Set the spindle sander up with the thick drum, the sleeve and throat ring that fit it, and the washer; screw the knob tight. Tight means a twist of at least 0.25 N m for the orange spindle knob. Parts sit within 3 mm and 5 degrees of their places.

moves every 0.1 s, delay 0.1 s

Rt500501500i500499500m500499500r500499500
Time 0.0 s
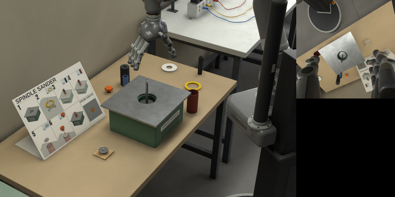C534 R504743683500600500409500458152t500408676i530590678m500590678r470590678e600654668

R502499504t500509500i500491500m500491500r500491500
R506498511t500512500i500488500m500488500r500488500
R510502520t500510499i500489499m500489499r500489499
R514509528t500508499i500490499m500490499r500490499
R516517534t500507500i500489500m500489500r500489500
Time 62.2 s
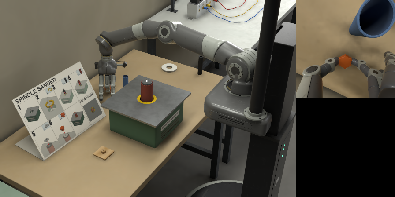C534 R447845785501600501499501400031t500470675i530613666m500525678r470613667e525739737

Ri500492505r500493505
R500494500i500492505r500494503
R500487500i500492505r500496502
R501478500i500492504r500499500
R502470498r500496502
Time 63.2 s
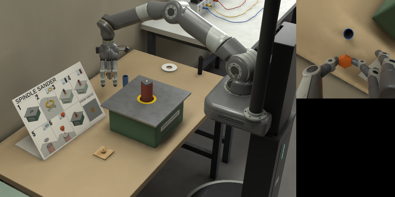C534 R451815779500600501504501400031t500470675i530594676m500525678r470597675e533710736

R517459475500486499500e522457493
R519461472499484499500
R520463471499484499500
R521465468499485499500
R522467466499485499500
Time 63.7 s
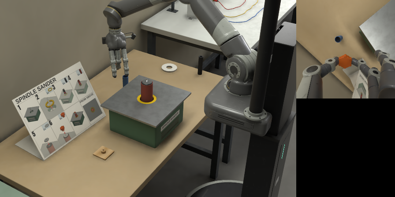C534 R462794763500600502532502405031t500470675i530594676m500525678r470595676e547686730

R523470466499484499500
R524472466499484499500
R524473464499485499500
R524474462499485499500
R525477462499484499500
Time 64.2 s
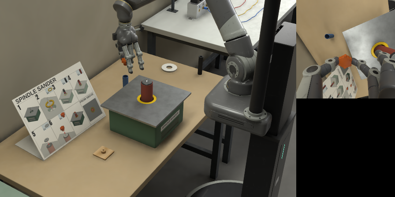C534 R475778744500600502558502419031t500470675i530594676m500525678r470595676e562668718

R526480461499484499500
R527483460499485499500
R526485460499485499500
R523491464499486499500
R520497470499488499500e518491487
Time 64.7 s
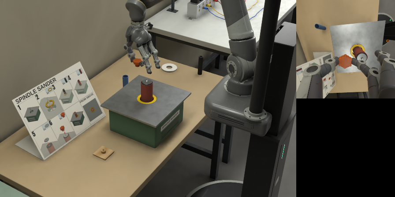C534 R490769723499600502579502439031t500470675i530594676m500525678r470595676e576656701

R517500473499490499500e518496500
R516506477499488499500e516500511
R514514480499486499500e511504519
R508517488499485499500e506509529
R503514496499485499500e504515538
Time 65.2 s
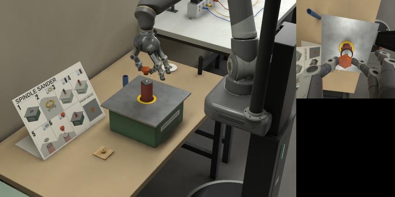C534 R497773711500600502590501457031t500470675i530594676m500525678r470595676e583655704

R500508499499490500500e503512529
Re501505512
hold
hold
hold
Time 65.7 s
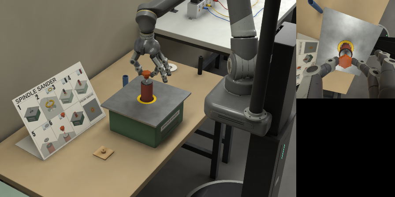C534 R497776711500600501595500469031t500470675i530594676m500525678r470595676e584660715

hold
R501501501e501502504
R501503502e501504508
R501505501e500505510
R501505500e500505510
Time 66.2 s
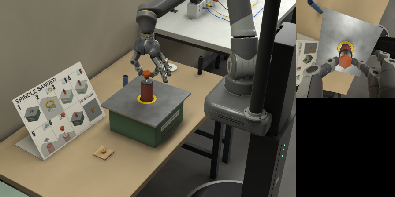C534 R498778711500600501595500468031t500470675i530594676m500525678r470595676e584661718

R500504500501500500500e499503506
R500504501
R500504500
R500504500
R500503501
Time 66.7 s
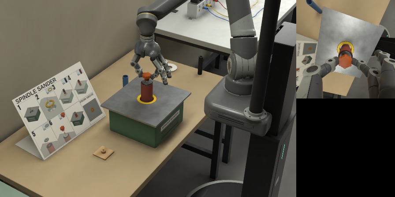C534 R498780711500600501595500468031t500471675i530594676m500525678r470595676e583662720

R500502501
hold
hold
R500501501500523500500t500523491m500466485
R500501501500545500500t500524491m500464484
R501501501500552500500
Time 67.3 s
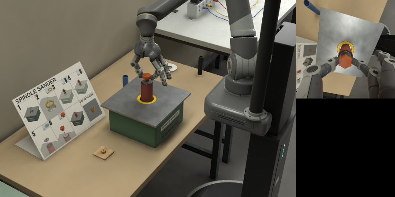C534 R498780711500600501589500455031t500471675i530594676m500525678r470595676e583662719

R501501501500553500500m500463483
R501501501500553500500
R500501501500554500500
R500501501500553500500
R500501500500553500500
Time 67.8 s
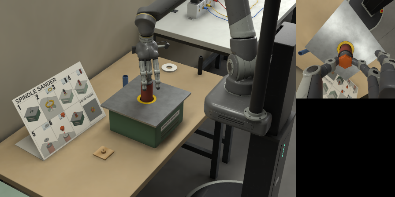C534 R498780711501600500509500400030t500471675i530594676m500525678r470595676e580657708

R500501500500553500500
R500501500500553500500
R500501501501553500500
R500501501500552500500e498498492
R500501501500552500500
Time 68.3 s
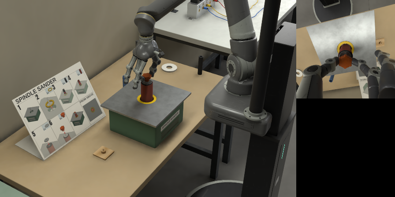C534 R497780711501600499414501450030t500471675i530594676m500525678r470595676e577655699

R500501501500551500500
R500501501500550500500
R500501501500550500500
R500501501500550500500
R500501501500550500500
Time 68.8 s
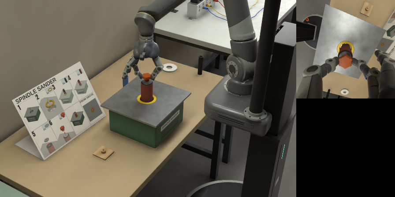C534 R497780711500600498410501544030t500471675i530594676m500525678r470595676e576654695

R500501501500549500500
R500501501500548500500
R500501501500548500500
R500501501500548500500e500499498
R500501501500548500500
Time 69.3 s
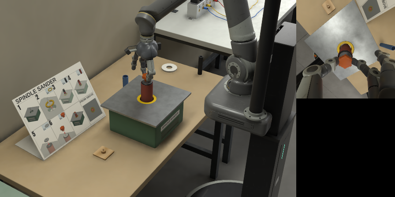C534 R497781711499600499475501597030t500471675i530594676m500525678r470595676e575653692

R500501501500547500500
R500500501501547500500
R500500501500548500500
R500501501500548501500
R500500501500548500500
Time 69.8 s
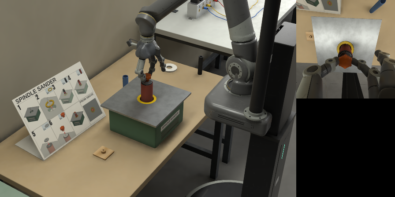C534 R498781711499600500570501572030t500471675i530594676m500525678r470595676e575653689

R500500501500547500500
R500501501500547500500
R501500501500548500500
R500500501500538500500
R500500501500520500500
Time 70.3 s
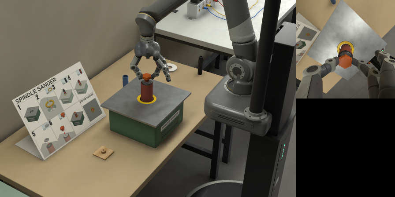C534 R498781711500600501599500489030t500471675i530594676m500525678r470595676e574653687

R500500501500509500500
R500500501500506500500
R500500501501505500500
R500500501501505500500
R500500502500505501500
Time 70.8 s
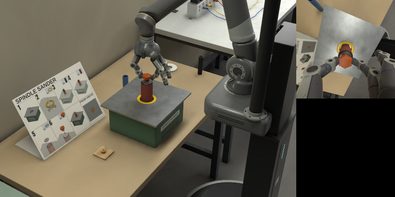C534 R498781711500600502596500471030t500471675i530594676m500525678r470595676e574653686

R500500502500505501500
R500500501500506500500
R500501501500506500500
R501501501500505500500
R501500501500505500500e497500492
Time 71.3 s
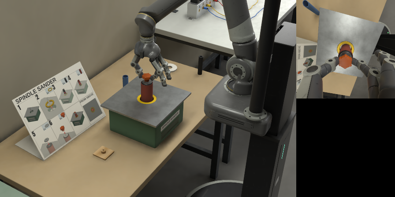C534 R498781711500600501592500461030t500471675i530594676m500525678r470595676e574653686

R500501501500505500500e495500487
R501501501500505500500e495501487
R501501501500506500500e495500487
R501501501500506500500e494500487
R501501501500505500500e494501487
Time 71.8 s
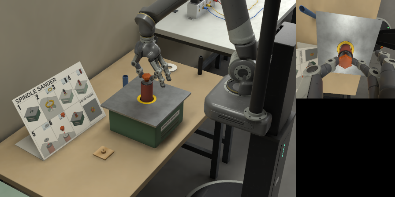C534 R498781711500600501587500450030t500471675i530594676m500525678r470595676e571653679

R501501501500505500500e494502487
R501501501500506500500t500513496m500479493e494502486
R501501501500507500500t500501500m500498500e492502483
R501501501501508500500t500499500m500501500e491503481
R501501501501509500500t500498500m500502500e491504481
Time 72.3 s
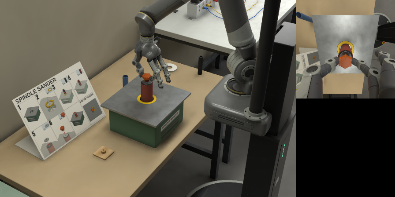C534 R498781711500600501579500439033t500470675i530594676m500526678r470595676e568654670

R501501501500509500500t500497500m500503500e490505481
R500501500500508500500t500494500i500507497m500507500r500507497e490505481
R499501499500508500500t500494500i500516491m500507500r500516491e490505482
R500500500500508500500t500497500i500517491m500504500r500517490e491506482
R500500500500508500500i500516490r500516490e491507482
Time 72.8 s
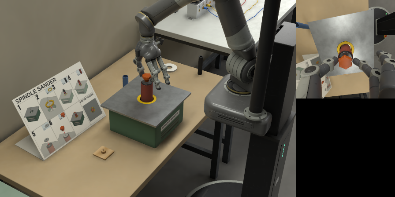C534 R498781711500600501568500427046t500464676i530605671m500533678r470605671e562657660

R500500499500509500500i500514490r500512491e491507482
R500500500500509500500i500511491r500510492e490507482
R500500500500508500500r500507494e490508482
R500500500500506500500i500504497r500505496
R500500500500503500500
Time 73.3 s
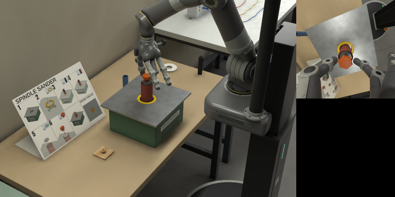C534 R498781711501600501555501417047t500464676i530623658m500534678r470623658e558660651

Ri500501499
hold
hold
R500500500500477500500i500503497
R500500500500455500500
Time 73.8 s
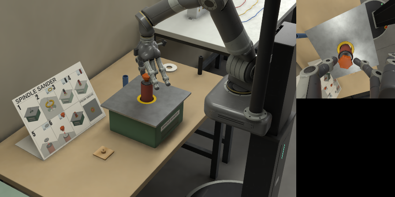C534 R498781711501600501554500416047t500464676i530622660m500534678r470625657e558660651

R500499501500448500500
R500500500500448500500
R499500500500448500500i500504496
R499499500500448500500
R499499500500449501500
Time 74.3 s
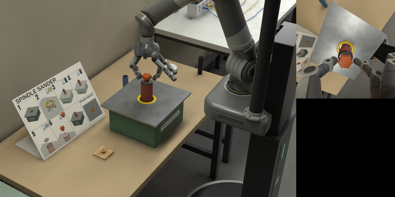C534 R498781711500600501600500506047t500464676i530622659m500534678r470625657e565655665

R500500500500450501500i500503497
R500500500500451500500
R500500500500451500500i500503497
R500500500500450500500
R501500500500451500500
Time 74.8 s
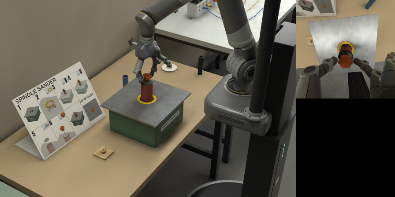C534 R497781711499600500550500587047t500464676i530621660m500534678r470625657e568654671

R500500501500452500500i500503497
R500500500500452500500
R500499500500453500500
R500499500500453500500i500503497
R500500501500453500500
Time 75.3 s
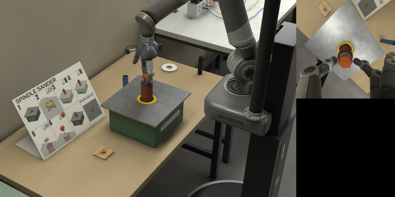C534 R497781711499600499459500591047t500464676i530620661m500534678r470625657e569653675

R500500501500453500500i500503497
R500500500500452500500i500503497
R500500500500452500500i500503497
R500500500500451500500i500503497e499501501
R500500500500450500500
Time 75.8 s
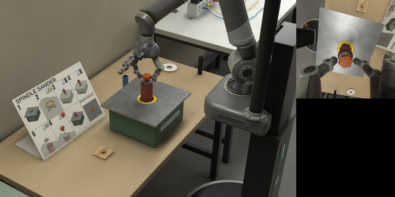C534 R497781711500600499402500520047t500464676i530617664m500534678r470625657e569653677

R500500500500450500500i500505496
R501500501500451500500
R501500500500451500500i500506495
R500500500501451500500i500505496
R500500500501451500500i500504496
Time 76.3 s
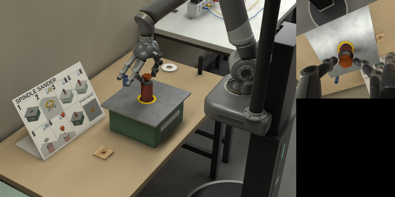C534 R498781711501600499429500430047t500464676i530621660m500534678r470625657e570653679

R500500500500450500500
R500500500500450500500
R500500500500451500500
R500500500500451500500
R500500500501460500500
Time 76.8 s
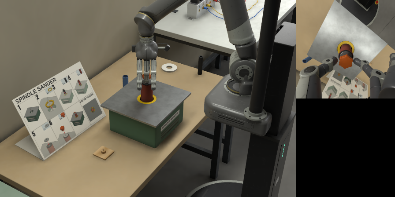C534 R498781711501600500509500400047t500464676i530624657m500534678r470625657e571653680

R500500500501475500500
R500499500500485500500
R500499501500489500500
R500500500500490500500
R500500500500489500500
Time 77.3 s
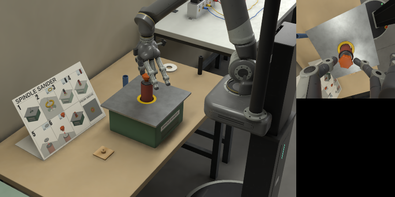C534 R498781711501600501557501418047t500464676i530624657m500534678r470625657e572653681

R500500500500489500500
R500500500500489500500
R500500500500489500500
R500501500500490500500t500504500m500495500e502500509
R500501500500492500500e504500514
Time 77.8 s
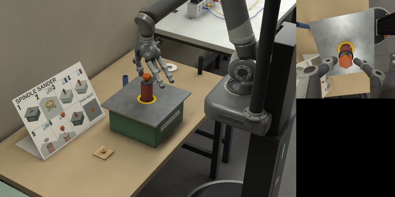C534 R497781711500600501573501432047t500464676i530624657m500534678r470625657e572653683

R501500501500493500500t500504500m500495500e505501515
R500500500500494500500t500504500m500495500e505501514
R500500500500495500500t500504500m500495500e504501514
R500499500500494500500t500504501m500499500e505501515
R500500501500494500500t500504500e505502515
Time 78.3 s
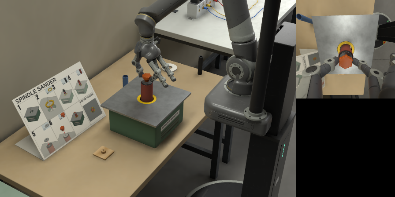C534 R498781711500600502581501441036t500469675i530624657m500528679r470625657e574653689

R500501501500495500500t500504499i500499501m500490497r500499501e504503515
R500500500500494500500t500512495i500494505m500476491r500495505e504503515
R500500500499494500500t500521492i500493506m500463484r500493506e505503515
R500500500499494500500t500523491i500492506m500462483r500493506e504503516
R500499500500494500500t500523491i500492506m500462483r500492506e504503516
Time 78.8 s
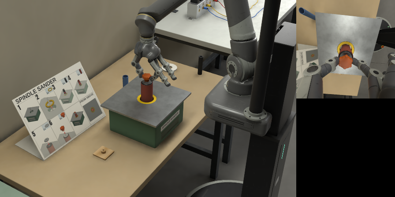C534 R498781711500600501587500452031t500472675i530619662m500526678r470619662e578655699

R500499500500494500500i500492506r500492506e504504516
R500500500500494500500i500492505r500492506e504505515
R500499500500494500500i500492505r500492505e504505516
R500499500500494500500i500492505r500492505e504505517
R500500500500495500500i500492505e504506517
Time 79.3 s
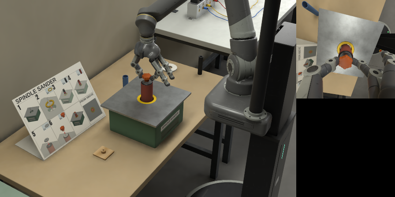C534 R498781711500600501593500462030t500472675i530607670m500526678r470607670e580657708

R500499500500495500500i500492504r500494503e505506516
R500499500500496500500i500493503e504504511
Ri500495502r500496502
Ri500497502r500496502
hold
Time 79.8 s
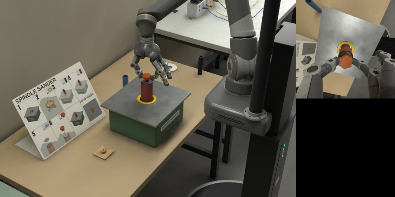C534 R498781711500600501595500468030t500472675i530597675m500526678r470600674e581659713

hold
Ri500499500r500498501
hold
R499498500
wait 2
R499498500500522501500
R499498500500545501500
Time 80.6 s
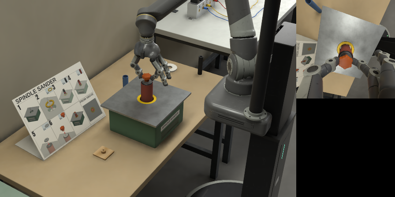C534 R498781711500600501593500464031t500472675i530594676m500526678r470596676e581659712

R499498500500553500500
R499498500500553500500
R499498500500553500500
R499498501500553501500
R499498501501553501500
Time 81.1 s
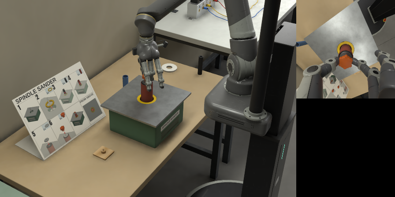C534 R498781711502600500529500404030t500472675i530595676m500526678r470596676e578656705

R499498501501553500500
R499498501500554500500
R499498502500553500500
R499498502500552500500
R499498502500551501500
